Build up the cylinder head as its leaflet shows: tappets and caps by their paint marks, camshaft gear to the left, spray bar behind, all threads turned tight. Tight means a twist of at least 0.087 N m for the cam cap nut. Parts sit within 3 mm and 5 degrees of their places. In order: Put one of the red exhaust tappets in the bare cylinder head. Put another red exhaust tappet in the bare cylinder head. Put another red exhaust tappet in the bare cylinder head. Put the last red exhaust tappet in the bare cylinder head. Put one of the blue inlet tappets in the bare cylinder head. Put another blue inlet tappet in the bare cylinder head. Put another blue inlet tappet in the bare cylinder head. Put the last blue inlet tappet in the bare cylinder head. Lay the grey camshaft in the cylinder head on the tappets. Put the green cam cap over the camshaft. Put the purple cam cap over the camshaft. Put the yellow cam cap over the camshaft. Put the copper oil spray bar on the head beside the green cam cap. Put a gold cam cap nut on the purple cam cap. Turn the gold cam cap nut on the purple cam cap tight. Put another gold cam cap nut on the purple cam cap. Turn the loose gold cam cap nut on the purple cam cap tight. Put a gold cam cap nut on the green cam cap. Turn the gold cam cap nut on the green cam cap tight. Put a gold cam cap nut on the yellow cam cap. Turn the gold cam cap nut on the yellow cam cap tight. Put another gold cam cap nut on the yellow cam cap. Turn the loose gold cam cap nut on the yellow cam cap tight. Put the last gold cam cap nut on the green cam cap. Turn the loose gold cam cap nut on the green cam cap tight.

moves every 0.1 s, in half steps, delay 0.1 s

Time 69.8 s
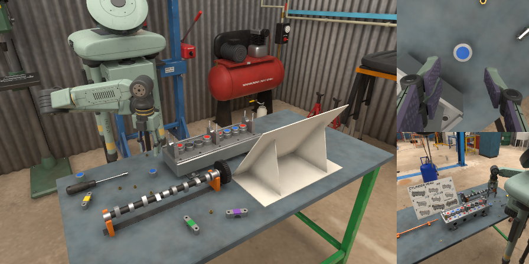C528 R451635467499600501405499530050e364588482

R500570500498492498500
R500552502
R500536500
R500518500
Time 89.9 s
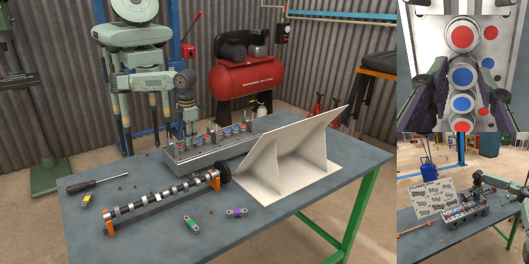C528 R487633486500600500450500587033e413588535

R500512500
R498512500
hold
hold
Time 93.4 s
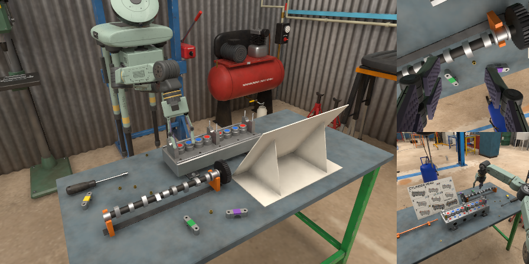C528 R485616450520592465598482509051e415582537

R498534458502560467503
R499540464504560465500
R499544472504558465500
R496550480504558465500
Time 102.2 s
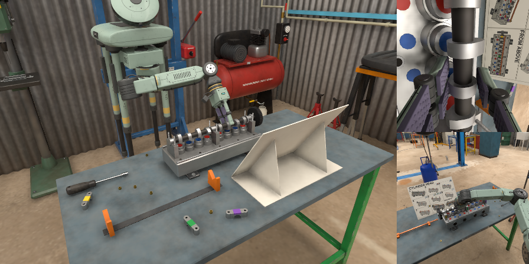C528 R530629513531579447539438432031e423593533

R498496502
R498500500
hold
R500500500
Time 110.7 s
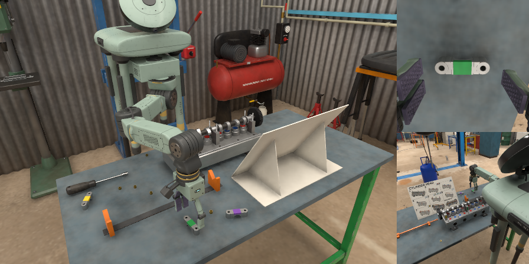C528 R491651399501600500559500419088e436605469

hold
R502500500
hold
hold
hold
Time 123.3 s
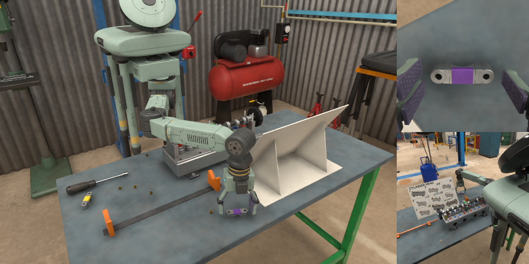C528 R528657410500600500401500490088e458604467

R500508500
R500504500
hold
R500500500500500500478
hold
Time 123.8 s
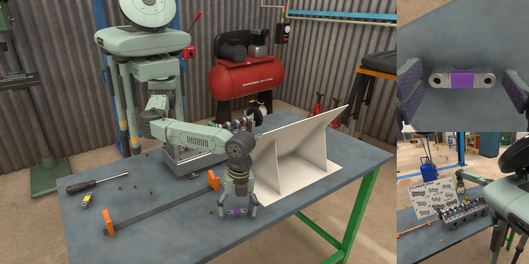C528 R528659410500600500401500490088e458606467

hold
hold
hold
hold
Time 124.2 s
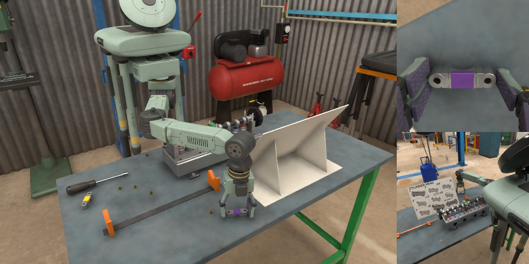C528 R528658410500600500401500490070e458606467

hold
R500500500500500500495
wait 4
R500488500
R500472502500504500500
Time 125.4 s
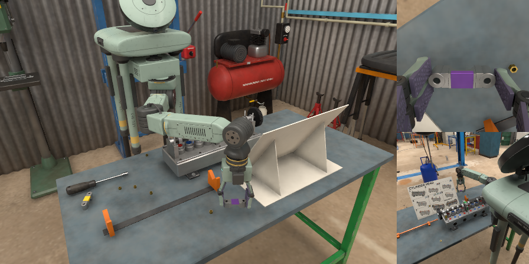C528 R525647412500600499400500504070e456601468

R451410544502528500500
R448412546502524500500
R442414551502528500500
R440420558502532500500
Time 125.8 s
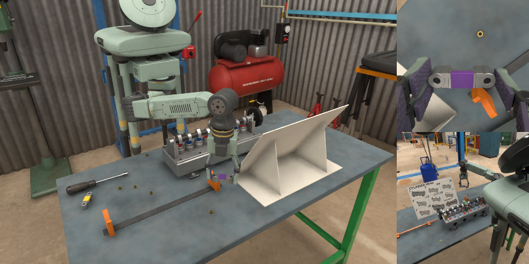C528 R515628421500600499403500523070e444591471

R437436565502534502500
R434450573502534502500
R434462582502532502500
R431468588502528500500
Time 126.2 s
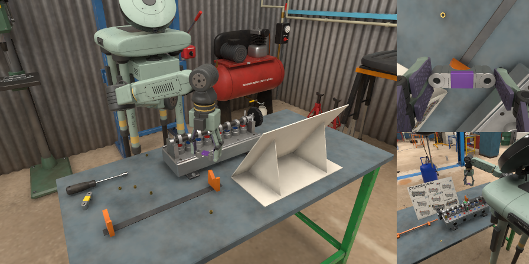C528 R502615436500600499411500546070e429583476

R433476590504524499500
R434482592504522499500
R434484592502524502500
R432486592502526502500
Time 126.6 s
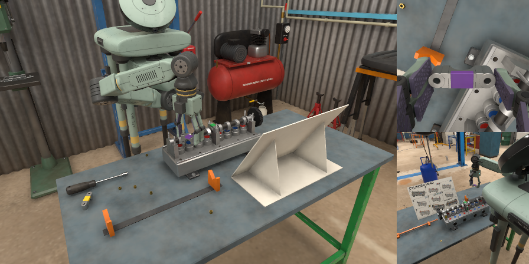C528 R488611454500600499421501561070e412580486

R433492590504530499500
R439500585504534499500
R452512568502536500500
R464520549502536500500
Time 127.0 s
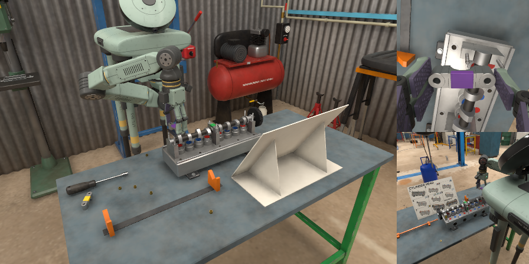C528 R475609473500600499437501577070e396579499

R482526524504526499500
R493526507502514500500
R500516500
R500506500500502500500
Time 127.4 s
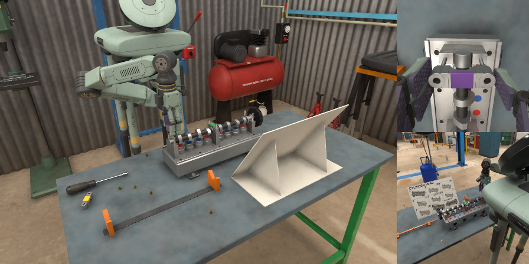C528 R472615477500600500450500586070e390579505

hold
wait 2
R498500500
R496502501
R496504501
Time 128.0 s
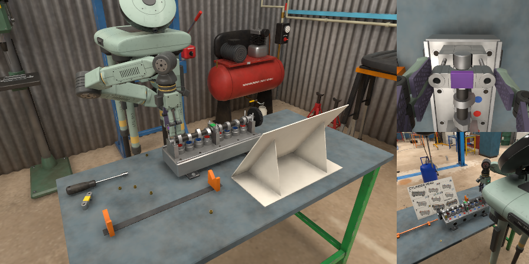C528 R471615477500600500450500587070e390580505

R498508502
R500510502
R500512500
R500512500
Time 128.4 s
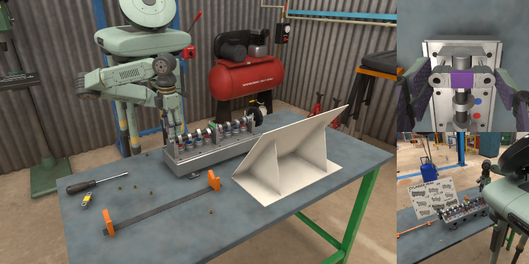C528 R471617477500600500450500587070e389581506

R500510500
R500510500
R500510500
R500510500
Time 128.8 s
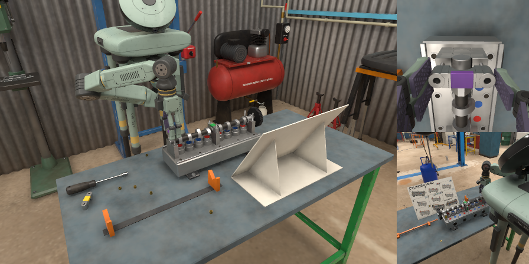C528 R471619477500600500450500587070e389582505

R500510500
R500510500
R500510500
R500510500
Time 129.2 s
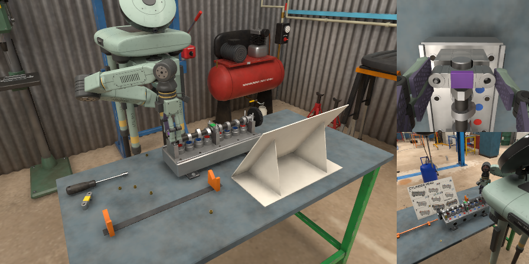C528 R471621477500600500450500587070e388583505

R500512500
R500512500
R500510500
R500510500
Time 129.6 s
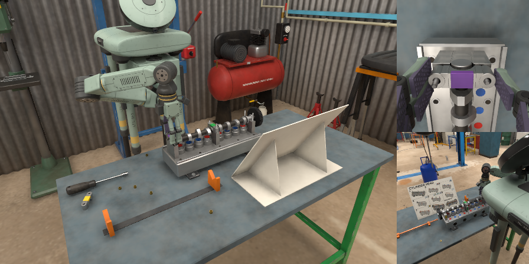C528 R471624477500600500450500587070e388584505

R500510500
R500508500
hold
hold
R500500500
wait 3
R500500500500500500510
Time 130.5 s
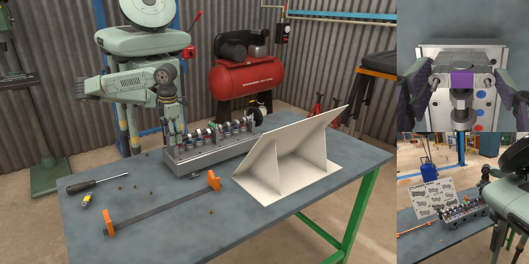C528 R471625477500600500450500587070e388585505

R500500500500500500509
hold
hold
hold
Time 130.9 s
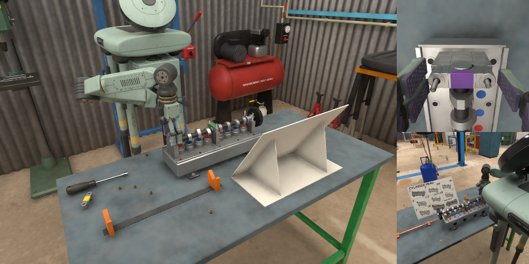C528 R471625477500600500450500587079e388585505

hold
R500490500
R500478500
R498460500
R496450499500504500500
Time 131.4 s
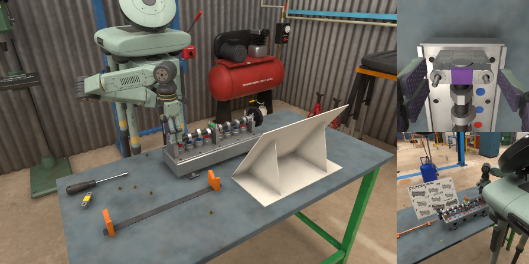C528 R471622477500600500450500587079e388584505

R482458489500510500500
R465478476500518500503
R442498460500520502500
R423514449500518502500e470516534
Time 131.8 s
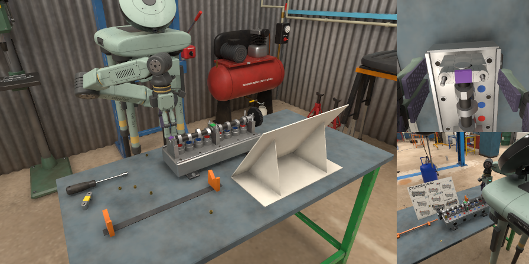C528 R466615474500600500458500591082e388581508

R412526441500516500500e467502551
R409532440500514500500e468502549
R412534441498512500500e474516533
R414538441498510500500
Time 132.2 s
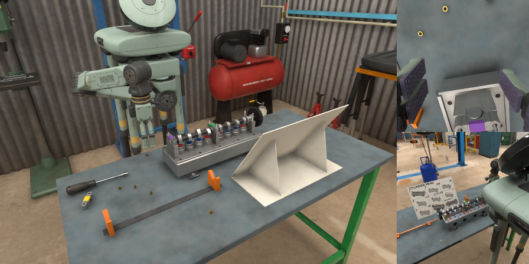C528 R448620462500600501468499595082e381583516

R414540441498510500500e484514523
R414540443498508502503e490496524
R414540443498508502500e491504516
R416542442498510500500e492520501
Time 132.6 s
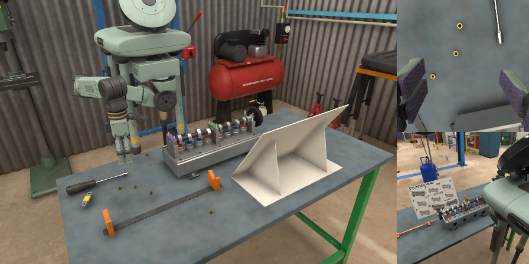C528 R430628450500600500475500597085e378586521

R414546441498512500500
R416548444498512500500
R418550444498512502500
R421554446498514502500
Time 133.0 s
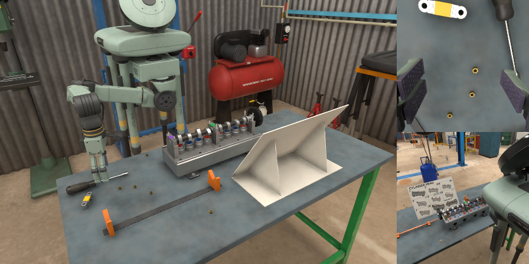C528 R412638439501600500483500599085e376591520

R432556452498518502503
R446556463498520500500
R469548477498516500500
R490534492498508500500
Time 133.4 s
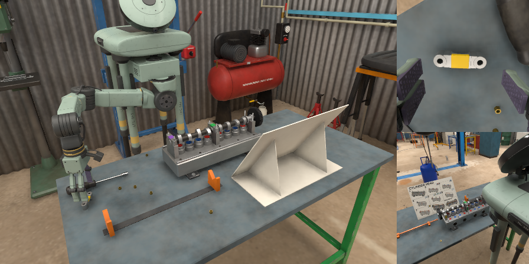C528 R399649430500600501496499600088e376597517

R500518498
hold
hold
hold
R502506500
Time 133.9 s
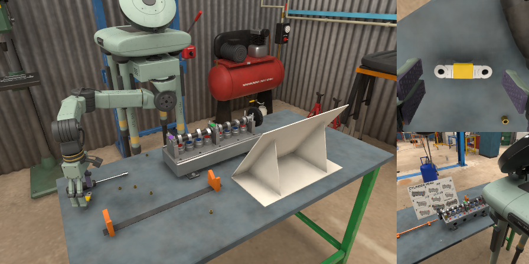C528 R398653429500600500498500600088e376600517

R502512500500502500500
R502520500
R502522500
R500522500
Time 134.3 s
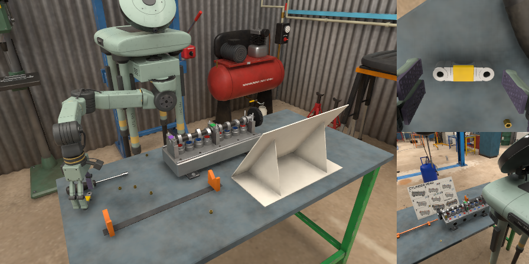C528 R399656429500600500499500600088e376601517

R500516500
R500508500
hold
hold
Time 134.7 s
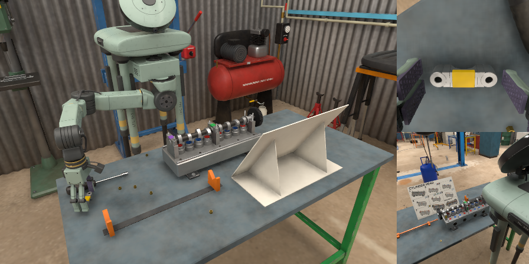C528 R399658429500600500499500600088e376602516

R500500500500500500478
hold
hold
hold
hold
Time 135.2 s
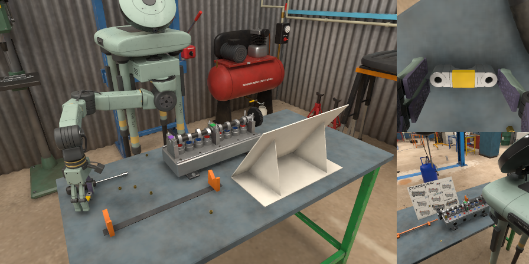C528 R399658429500600500499500600074e376602516

hold
hold
R500500500500500500495
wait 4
R500488500
R500472500500498500500
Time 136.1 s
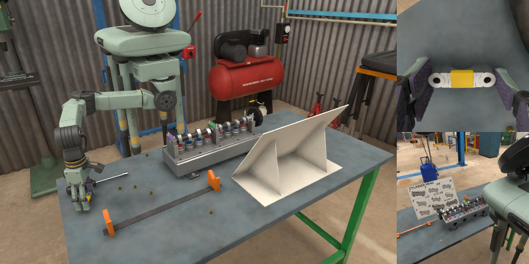C528 R399658429500600500499500600070e376602516

R504444501500496500500
R509420506500494500500
R523404514500490500500
R533400522500490502500
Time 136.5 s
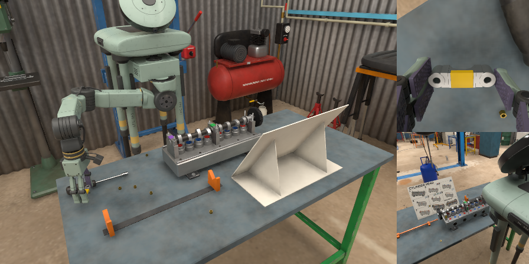C528 R400648430500600500496500600070e376597517

R548404530500490502500
R562412537502490500500
R574426545502488498500
R581436550502490498500
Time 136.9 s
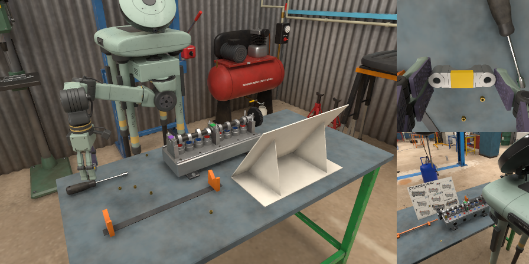C528 R409628436499600499489501599070e379587518

R583450554502492500500
R586458555502492500500
R592466558502492500500
R592472558502492498500e510488490
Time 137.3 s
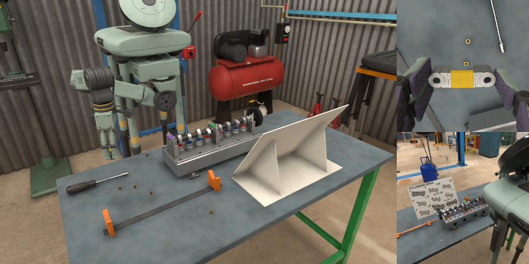C528 R427617446499600499482500598070e380580520

R594478558502492498500e511496482
R597482559502494498500e515498473
R599486559502494500500e520502464
R599490559502494498500e525500459
